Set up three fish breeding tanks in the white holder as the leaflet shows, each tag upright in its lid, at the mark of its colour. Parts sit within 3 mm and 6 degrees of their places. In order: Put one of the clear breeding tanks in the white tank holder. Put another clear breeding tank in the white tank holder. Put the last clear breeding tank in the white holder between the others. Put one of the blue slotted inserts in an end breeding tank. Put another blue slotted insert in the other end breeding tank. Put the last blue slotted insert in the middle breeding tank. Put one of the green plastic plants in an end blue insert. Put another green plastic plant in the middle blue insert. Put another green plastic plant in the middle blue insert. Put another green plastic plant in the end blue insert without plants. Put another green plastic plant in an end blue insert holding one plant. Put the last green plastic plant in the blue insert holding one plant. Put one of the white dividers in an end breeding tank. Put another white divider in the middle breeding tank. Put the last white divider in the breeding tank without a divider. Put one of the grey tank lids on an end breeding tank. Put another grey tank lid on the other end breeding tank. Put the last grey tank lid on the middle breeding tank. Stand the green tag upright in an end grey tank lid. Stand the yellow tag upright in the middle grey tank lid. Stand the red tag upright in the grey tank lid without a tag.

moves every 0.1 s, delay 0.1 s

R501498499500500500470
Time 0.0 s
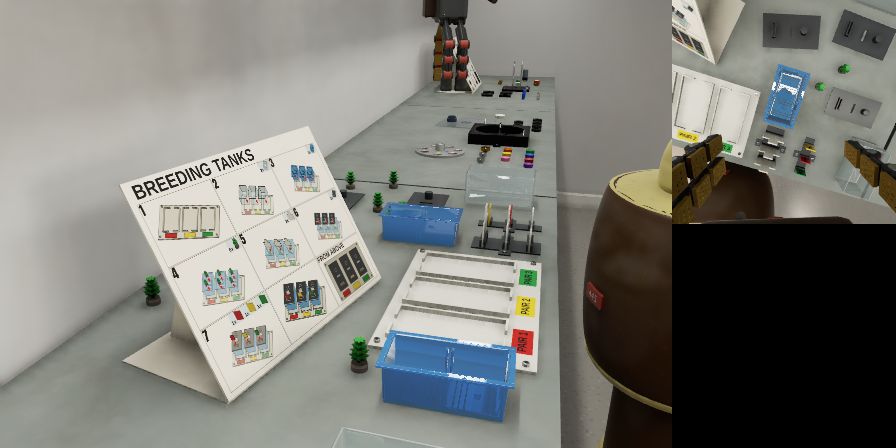C520 R551541555499600500497500600132e633424510

R506502506500501500500
R515509516500502500500
R524516527500503500500
R531521536500504500500
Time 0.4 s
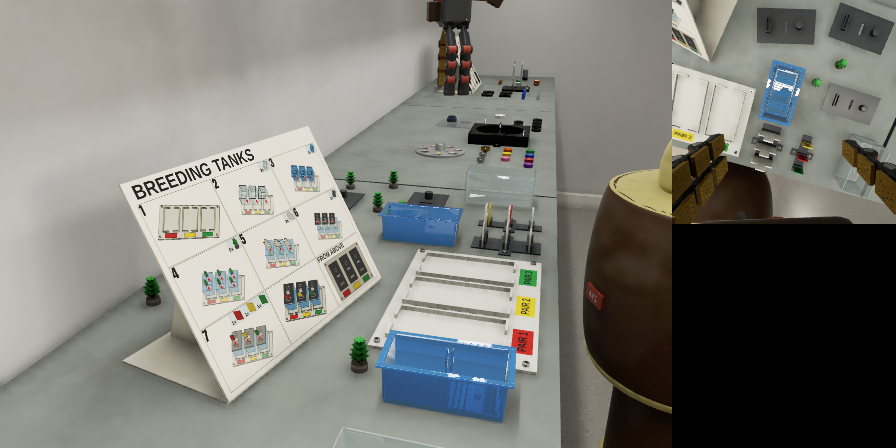C520 R555544560499600500498500600125e633425511

R535524541500506500500
R537525543501508500500
R537526543501508500500
R537526543501508499500
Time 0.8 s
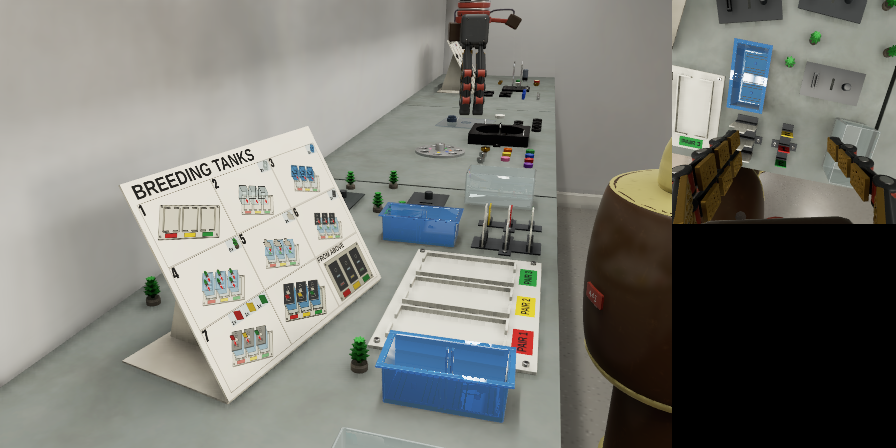C520 R571557581499600499510501600101e632427521

R536526543502509499500
R536527542502509499500
R536529541501508499500
R535530541501508500500
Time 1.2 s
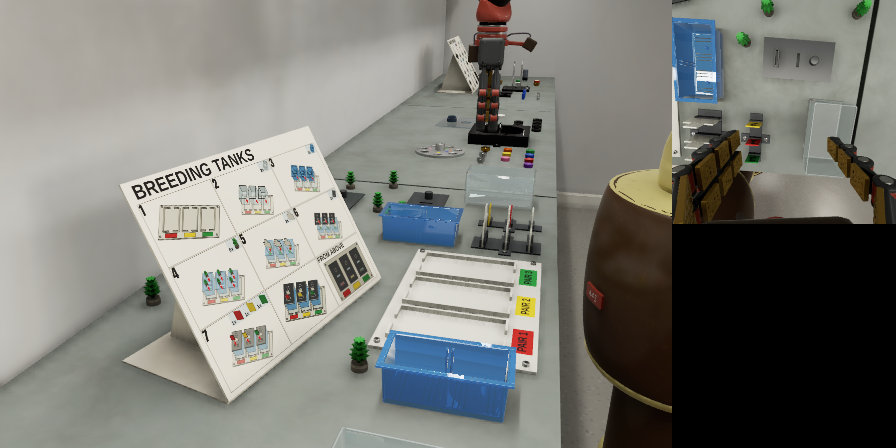C520 R585569600499600499522501597101e630433535

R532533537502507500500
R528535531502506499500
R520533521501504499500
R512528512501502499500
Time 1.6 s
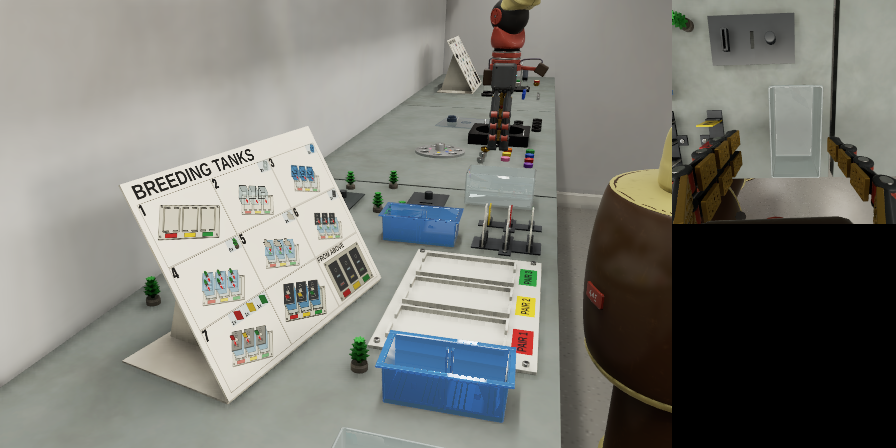C520 R596584615499600499531501595101e629440549

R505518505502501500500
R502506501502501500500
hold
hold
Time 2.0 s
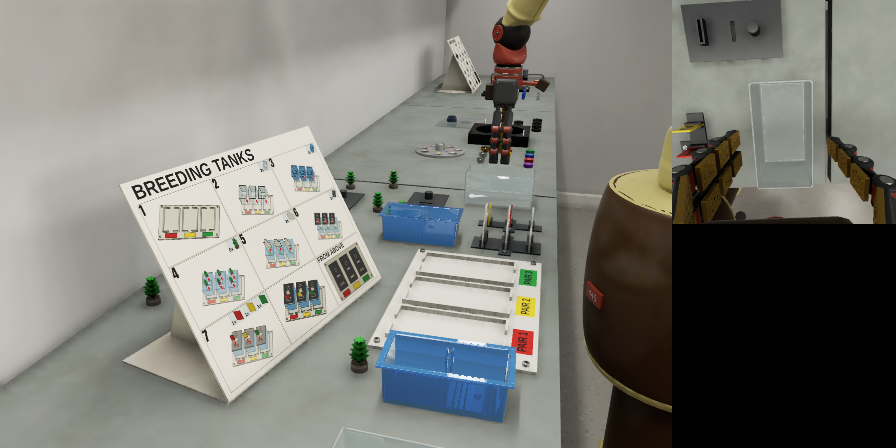C520 R598589616500600500532500595101e629443552

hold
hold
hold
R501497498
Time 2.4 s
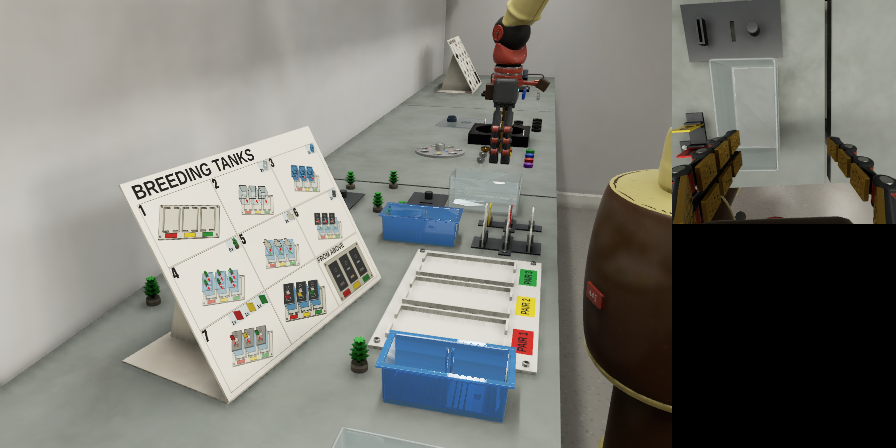C520 R598589616500600500532500595102e628443552

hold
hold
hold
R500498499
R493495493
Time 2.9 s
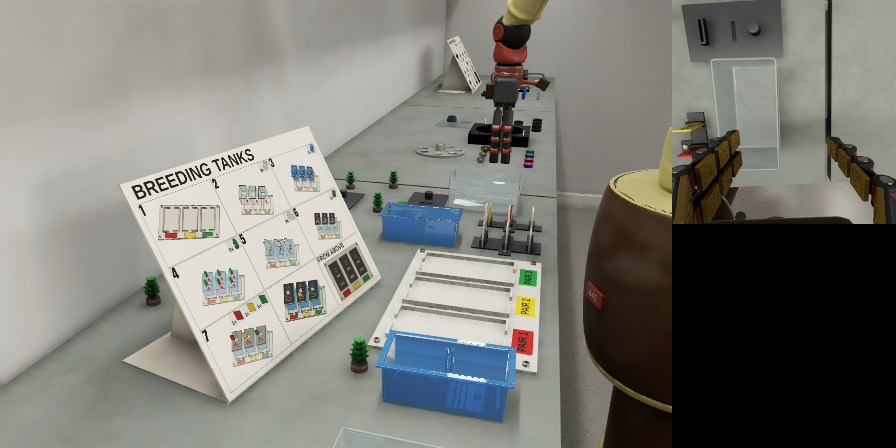C520 R598589616500600500532500595101e629443552

R485492485
R480492480500501500500
R479495479
R485502485
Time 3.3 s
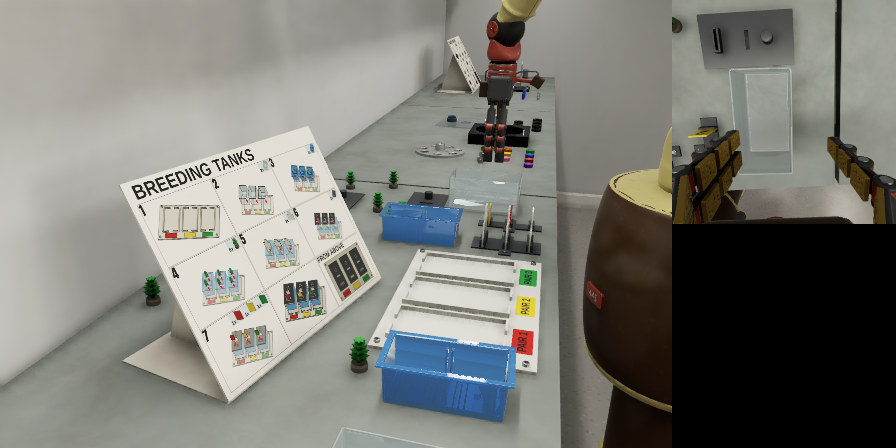C520 R591586610500600500533500594101e626441547

R492508491
R497507496
hold
R501498499
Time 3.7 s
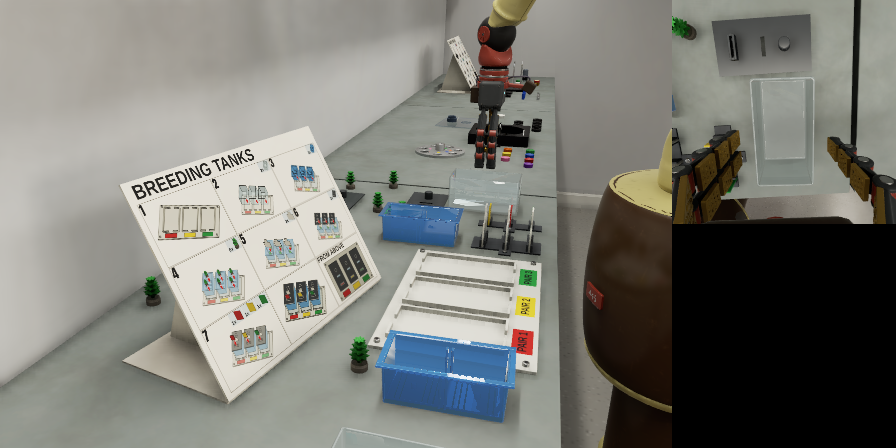C520 R587589607500600500533500594102e624442547

hold
hold
hold
R500506499500501500500
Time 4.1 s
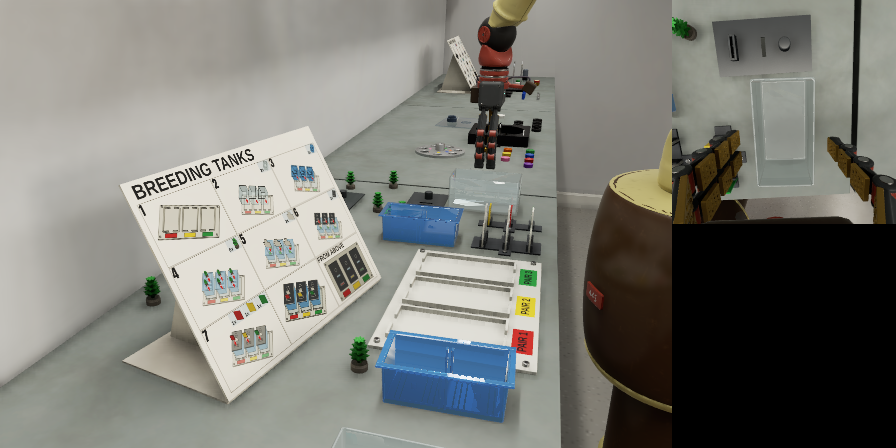C520 R587589606500600500533500594101e624442547

R500514499
R500521499
R501522499
R501520498
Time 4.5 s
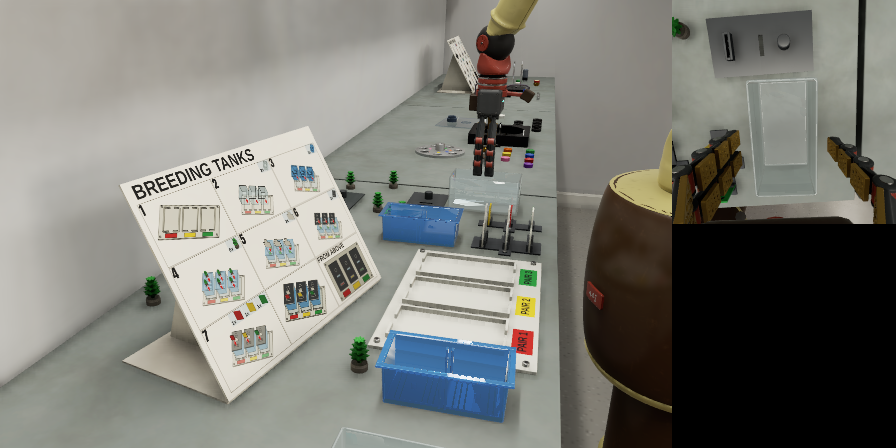C520 R587596607500600500534500594101e621446552

R501514498501500501500
R501506499
hold
hold
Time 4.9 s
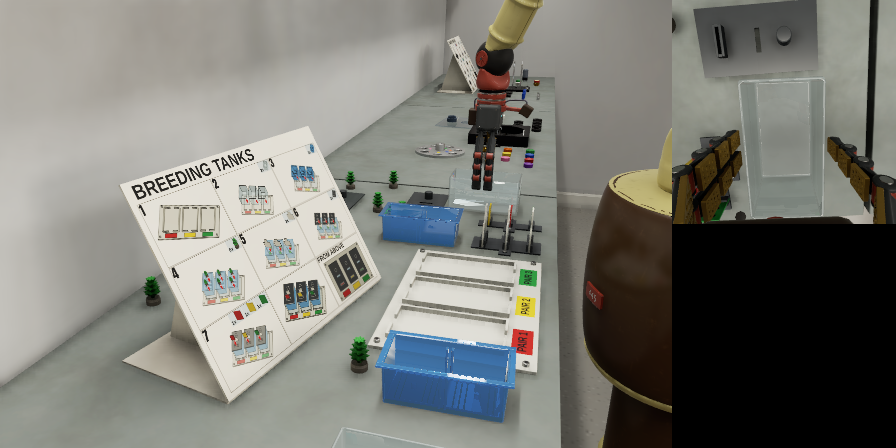C520 R587602606499600500534500594102e620448554

hold
R501499499500500500477
hold
R501498499
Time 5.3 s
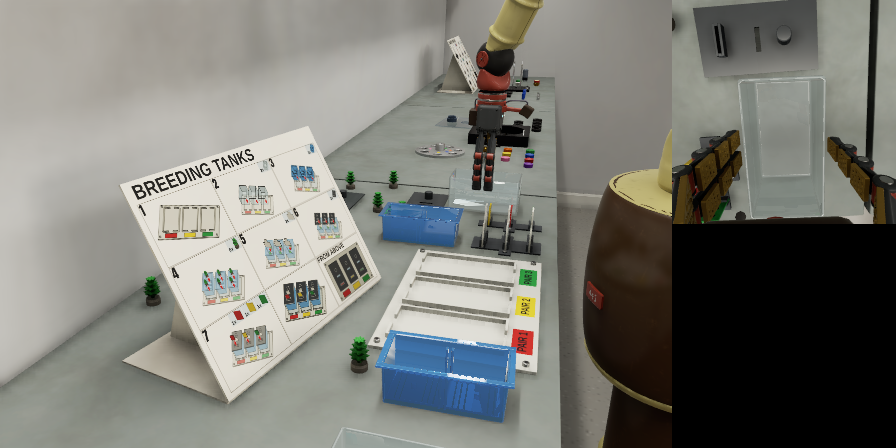C520 R587602606499600500534500594102e620448554

hold
hold
hold
hold
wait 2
